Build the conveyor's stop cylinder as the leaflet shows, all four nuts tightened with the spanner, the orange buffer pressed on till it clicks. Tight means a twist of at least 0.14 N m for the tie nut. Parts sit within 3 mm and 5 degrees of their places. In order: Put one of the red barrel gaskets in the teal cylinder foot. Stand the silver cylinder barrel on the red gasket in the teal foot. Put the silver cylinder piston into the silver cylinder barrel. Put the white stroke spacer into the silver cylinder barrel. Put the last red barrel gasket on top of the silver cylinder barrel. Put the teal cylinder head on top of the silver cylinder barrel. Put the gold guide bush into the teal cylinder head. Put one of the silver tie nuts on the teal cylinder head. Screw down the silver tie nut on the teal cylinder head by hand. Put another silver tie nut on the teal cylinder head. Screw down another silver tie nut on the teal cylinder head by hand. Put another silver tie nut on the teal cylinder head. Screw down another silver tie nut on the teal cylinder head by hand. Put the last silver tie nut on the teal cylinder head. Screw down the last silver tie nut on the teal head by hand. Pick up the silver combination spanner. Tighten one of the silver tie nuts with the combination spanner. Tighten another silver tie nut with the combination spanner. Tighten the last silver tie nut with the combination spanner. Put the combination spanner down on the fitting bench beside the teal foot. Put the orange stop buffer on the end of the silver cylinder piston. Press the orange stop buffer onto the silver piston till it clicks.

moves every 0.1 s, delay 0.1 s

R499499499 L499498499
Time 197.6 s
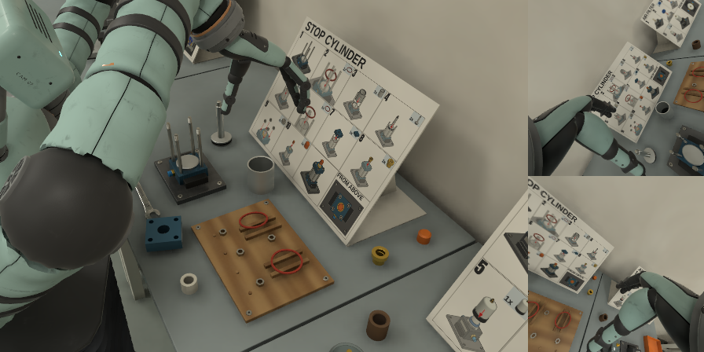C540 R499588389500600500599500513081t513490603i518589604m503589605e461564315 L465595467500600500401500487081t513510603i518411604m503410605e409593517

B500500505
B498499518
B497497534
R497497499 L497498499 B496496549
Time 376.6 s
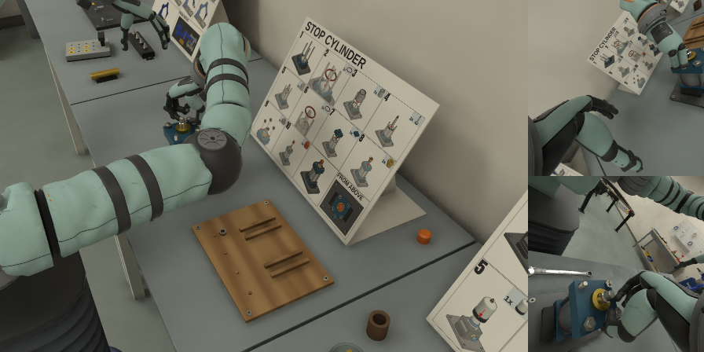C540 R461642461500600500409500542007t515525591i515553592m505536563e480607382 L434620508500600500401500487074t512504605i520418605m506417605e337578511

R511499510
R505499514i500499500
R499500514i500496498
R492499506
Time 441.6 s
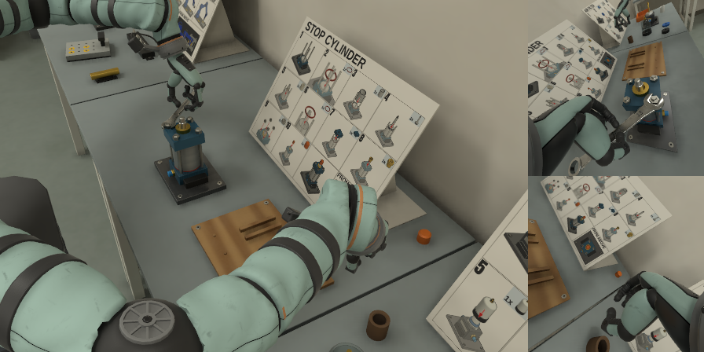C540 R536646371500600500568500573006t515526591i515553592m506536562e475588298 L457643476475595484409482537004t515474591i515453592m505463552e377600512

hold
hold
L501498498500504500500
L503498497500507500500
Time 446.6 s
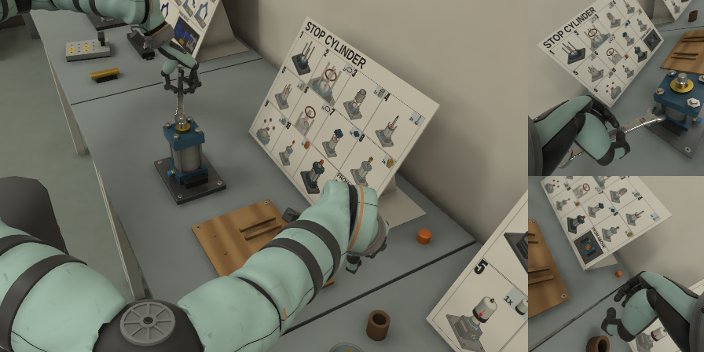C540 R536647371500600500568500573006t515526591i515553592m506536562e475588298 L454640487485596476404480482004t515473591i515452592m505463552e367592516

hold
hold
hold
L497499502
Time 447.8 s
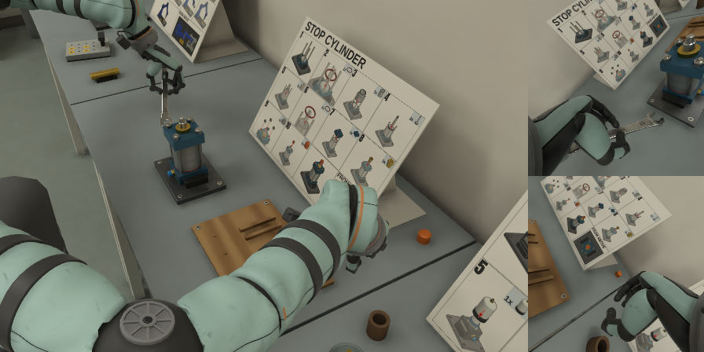C540 R536646371500600500568500573006t515526591i515553592m506536562e475588298 L442649498485596475404480481003t515473591i515452592m505463552e354591516

L490521505
L491522502
L492522500
L494520499502500499500
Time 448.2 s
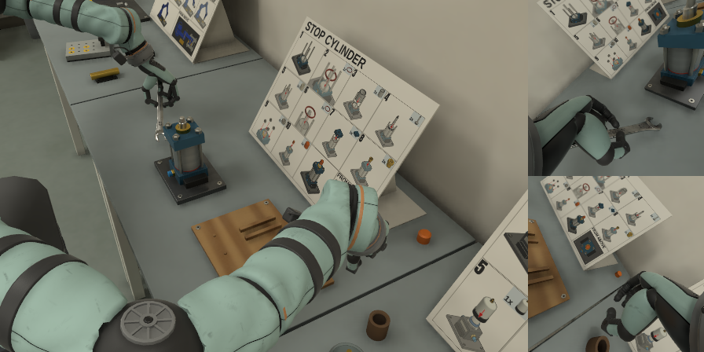C540 R536646371500600500568500573006t515526591i515553592m506536562e475588298 L438660500485596476404480481004t515473591i515452592m505463552e351595516

L496517499504500498500
L497513499505500498500
L498510499506500497500
L499508499506501497500
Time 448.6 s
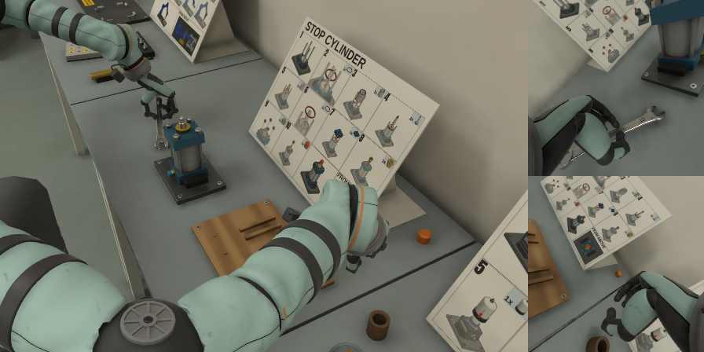C540 R536646371500600500568500573006t515526591i515553592m506536562e475588298 L438666500488598482403485480003t515473591i515452592m505463552e350599515

L499508498506501497500
L499508498506500497500
L499508499507501497500
L499507499507501497500
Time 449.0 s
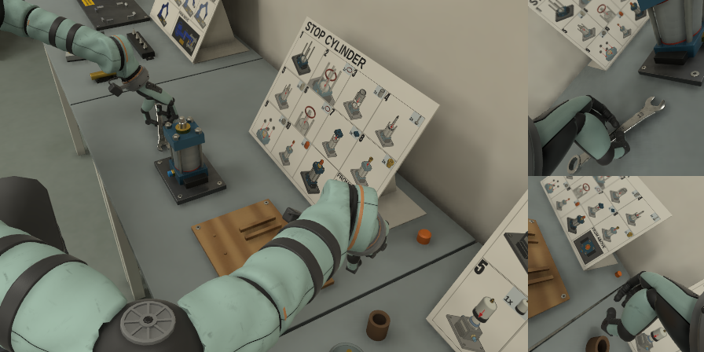C540 R536646371500600500568500573006t515526591i515553592m506536562e475588298 L438670500492599492402491481003t515473591i515452592m505463552e349602515

L498506498506500497500
L498504499504500498500
L499502499503501499500
hold
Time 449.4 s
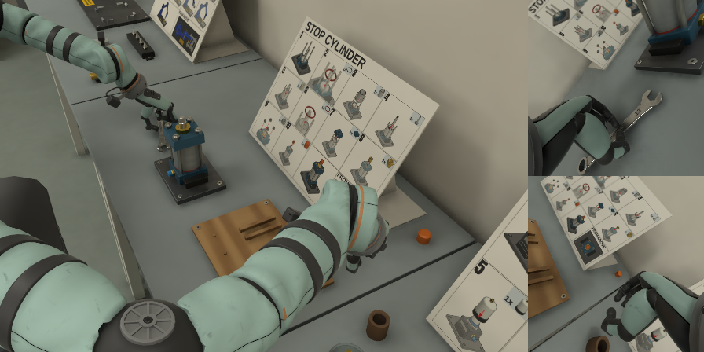C540 R536646371500600500568500573006t515526591i515553592m506536562e475588298 L437673499495600499402495481003t515473591i515452592m505463552e348605514

hold
hold
L499499500t500497499i501503499
Lt500501500i500499500
hold
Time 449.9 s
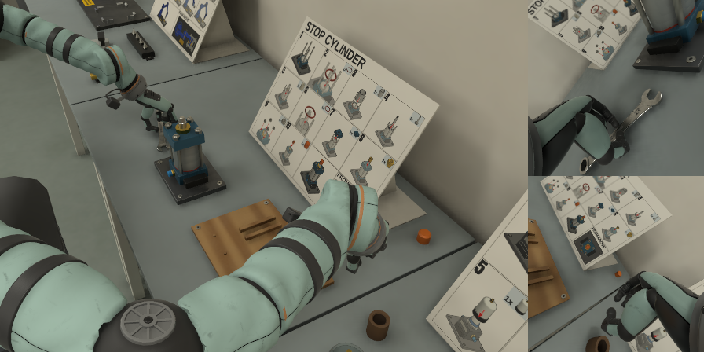C540 R536646371500600500568500573006t515526591i515553592m506536562e475588298 L437673499495600499402495481003t515472591i516452592m505463552e348605514

Lt500502500i499498500
Lt500504500i499494500m500500502
Lt499506500i499492500m500500505
Lt499504500m500501507
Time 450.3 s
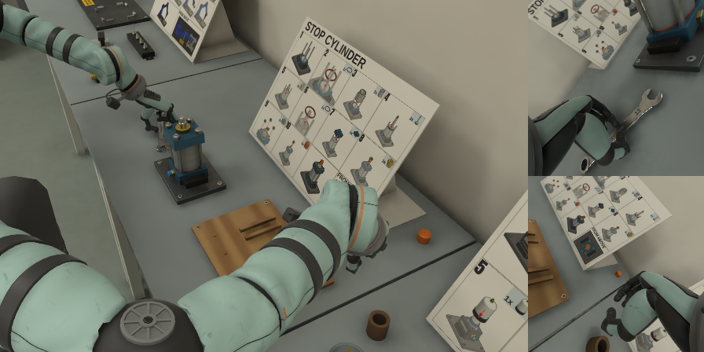C540 R536646371500600500568500573006t515526591i515553592m506536562e475588298 L437673499495600499402495481009t515476591i515447592m505463554e348605514

Lm500501506
Lm500500505
Lm500500503
hold
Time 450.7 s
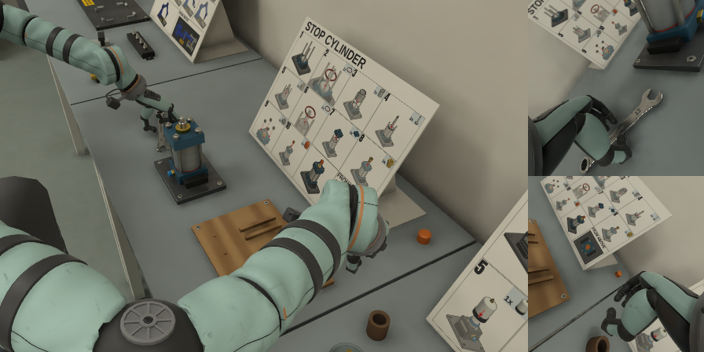C540 R536646371500600500568500573006t515526591i515553592m506536562e475588298 L437673499495600499402495481012t514478591i514443592m505464562e348605514

Lm500500501
L499498499
L499497499
L499496500
L500495500
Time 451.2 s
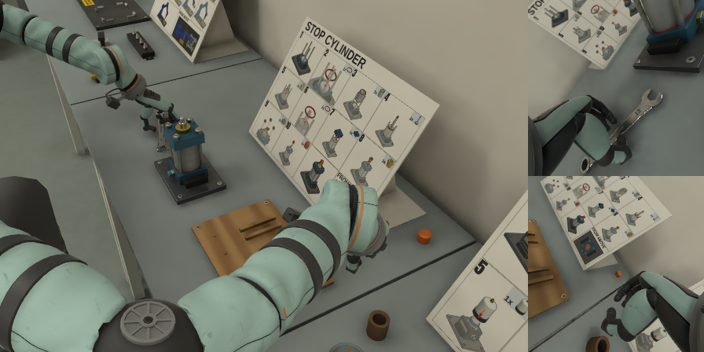C540 R536646371500600500568500573006t515526591i515553592m506536562e475588298 L437672499495600499402495481013t514478591i514443592m505464562e348605514

hold
hold
hold
L497500500500501499500
L496503501
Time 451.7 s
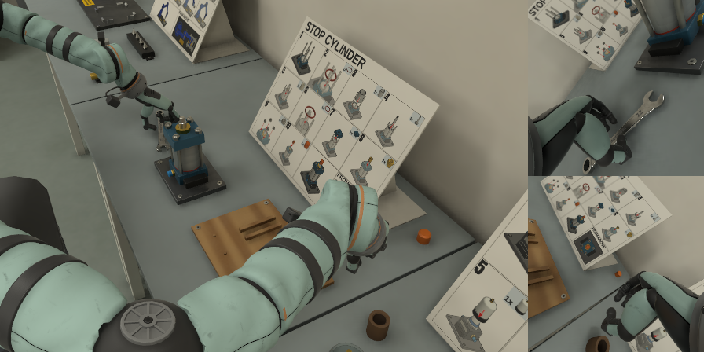C540 R536647371500600500568500573006t515526591i515553592m506536562e475588298 L437672499496600499402496482013t514478591i514443592m505464562e348605514

L497504501
L499503500
hold
L499500499
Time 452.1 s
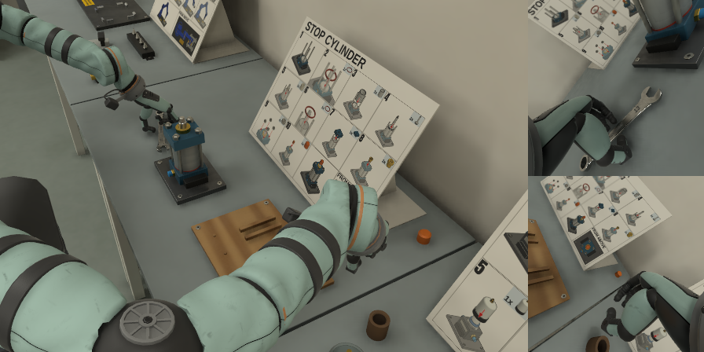C540 R536646371500600500568500573006t515526591i515553592m506536562e475588298 L437674500496600499402496482012t514478591i514443592m505464562e347605514

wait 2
Lt500497499i500503500
Lt501495499i501505500
hold
L499499500i500505500
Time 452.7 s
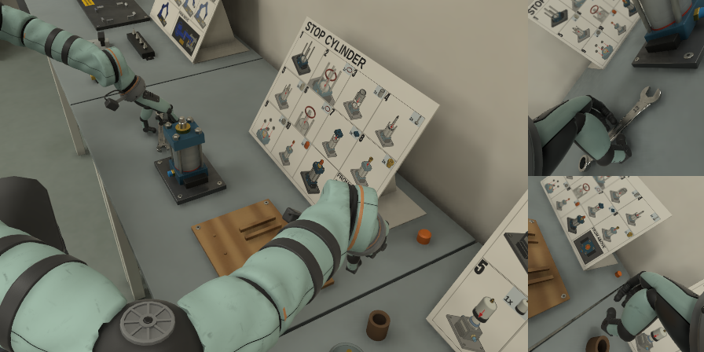C540 R536647371500600500568500573006t515526591i515553592m506536562e475588298 L437674500496600499402496482008t514475590i515447591m505464562e347606514

Lt500498500i500504500
Li500504500
Lt500498500i500499500
Lt500501499i500501499
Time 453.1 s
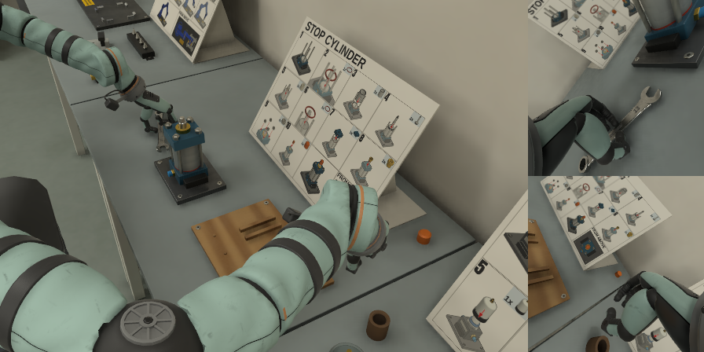C540 R536646371500600500568500573006t515526591i515553592m506536562e475588298 L437674500496600499402496482004t515473590i515450591m505464562e347605514

L499500500t500499498i501503498m500500498
Lt500499499m500500497
L499500499t500498499
L499500499i500503500m500500497
L499501499t500497500m500500497
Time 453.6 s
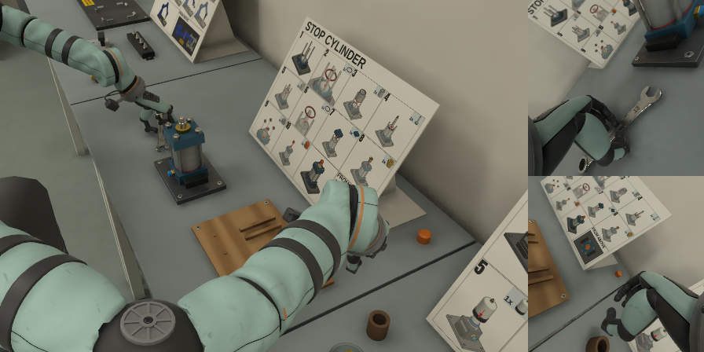C540 R536646371500600500568500573006t515526591i515553592m506536562e475588298 L437674500496600499402496482003t515473589i516451590m505463559e347606514

hold
L499501500m500500497
Lt501497499
L499500500
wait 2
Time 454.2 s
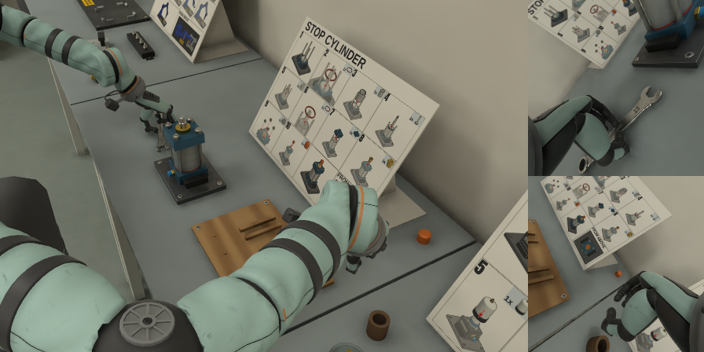C540 R536646371500600500568500573006t515526591i515553592m506536562e475588298 L437674500496600499402496482003t515473590i515452591m505463555e347606514

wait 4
L499501500
hold
hold
L499500500500501502500m500499500
L499500500499501504500
L499500500499500507500
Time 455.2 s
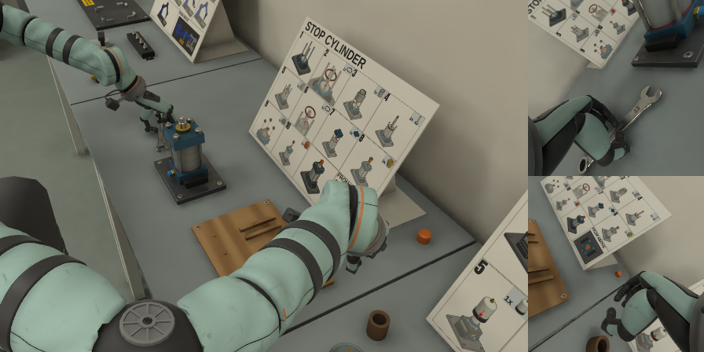C540 R536647371500600500568500573006t515526591i515553592m506536562e475588298 L437674500492600498402492483004t515473590i515452591m505463555e348605514

L499500499499500508500
L499500499498500509500t500496499i500503500m500500501
L499500500498500510500
L499500500499500508500
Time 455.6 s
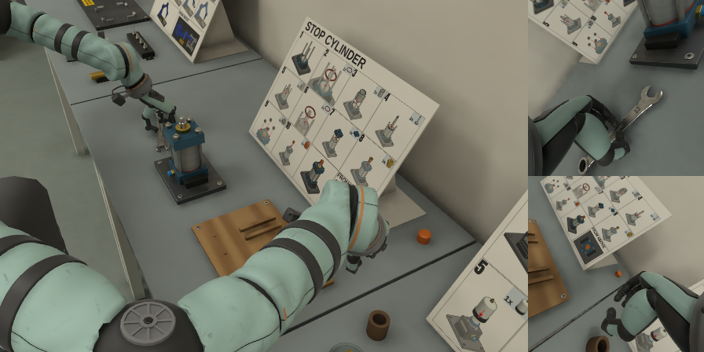C540 R536646371500600500568500573006t515526591i515553592m506536562e475588298 L437674500480598496404480483003t515473590i516452591m505463555e354604514

hold
Lt501494498i501504499m500500499
hold
hold
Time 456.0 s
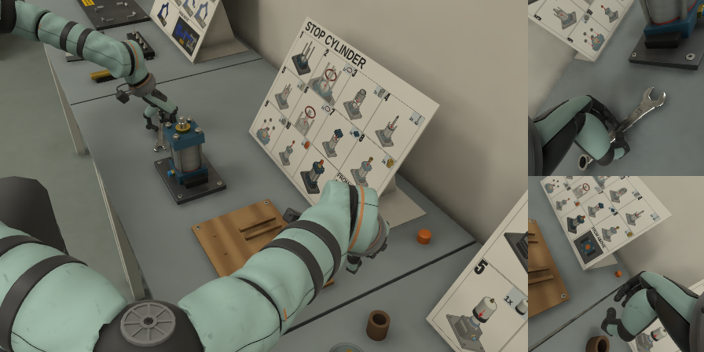C540 R536646371500600500568500573006t515526591i515553592m506536562e475588298 L437673500478597496404477483003t515473591i516453591m505463555e355604514

L498497499t501493497m500500498
L498492499
L500486500
L500482500
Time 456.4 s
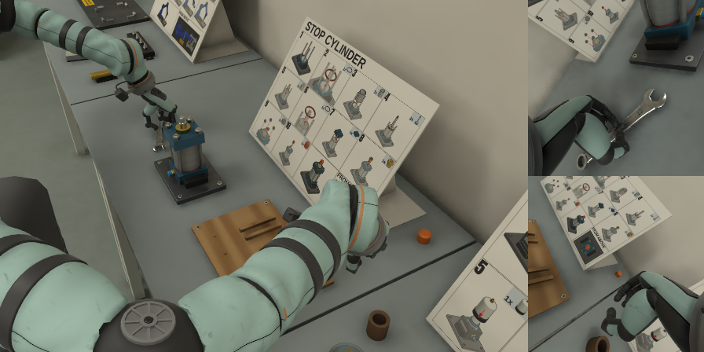C540 R536646371500600500568500573006t515526591i515553592m506536562e475588298 L437670500477597496404477483002t515472591i516452591m505463553e355602515

L499482499
L499486499
L499491500
hold
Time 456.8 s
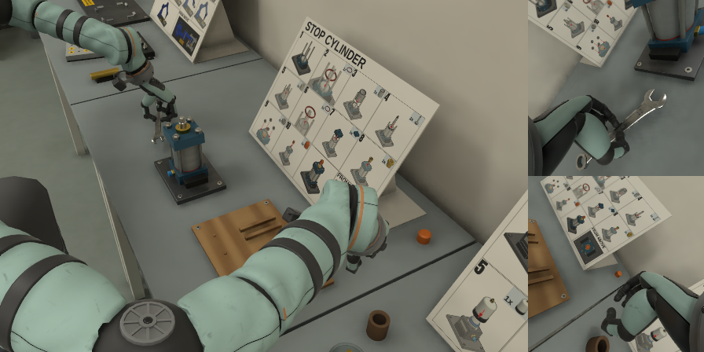C540 R536646371500600500568500573006t515526591i515553592m506536562e475588298 L436665500477597496404477483002t515472591i516452591m505463553e354599516

hold
hold
L501496499499500501500
L502492499499499501500
L503486498499498501500
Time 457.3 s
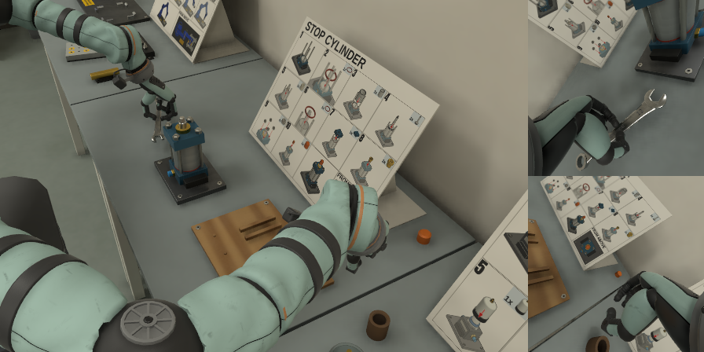C540 R536646371500600500568500573006t515526591i515553592m506536562e475588298 L437664500476597495405476483002t515472591i516452591m505463553e355598516

L504480498499498501500
L506475497499498501500
L508471497498497502500
L508469497498497502500
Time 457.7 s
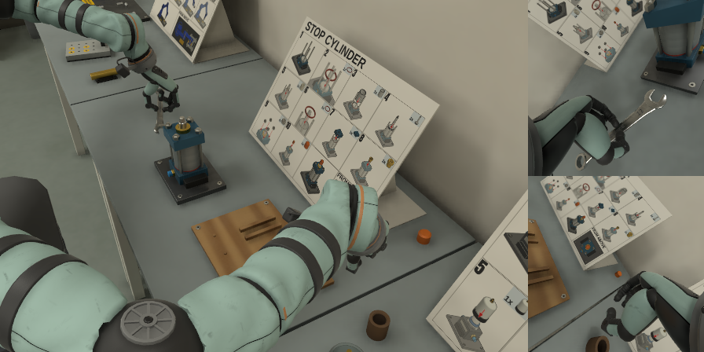C540 R536646371500600500568500573006t515526591i515553592m506536562e475588298 L440655499475596493406474480002t515472591i516452591m505463553e358594516

L509470496498497502500
L511473493498497502500
L512477490498497502500
L513483488498497501500
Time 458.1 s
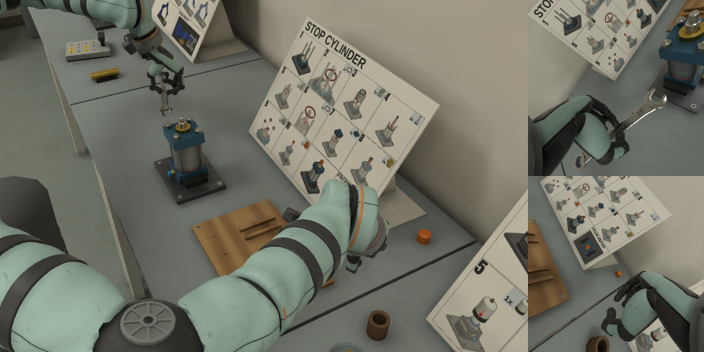C540 R536646371500600500568500573006t515526591i515553592m506536562e475588298 L444644496472595488408470476002t515472591i516452591m505463553e364589516

L514488487498497501500
L514492486499498501500
L512495487499498501500
L509497491
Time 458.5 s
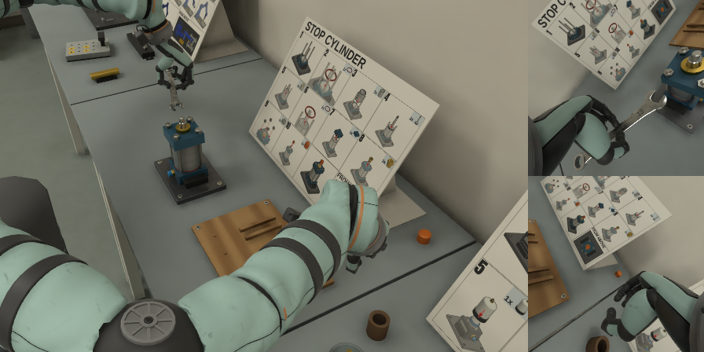C540 R536647371500600500568500573006t515526591i515553592m506536562e475588298 L451639490470594485409467473002t515472591i516452591m505463553e372589515

L505498494
L501498497t502493496i500504499
L499498499
hold
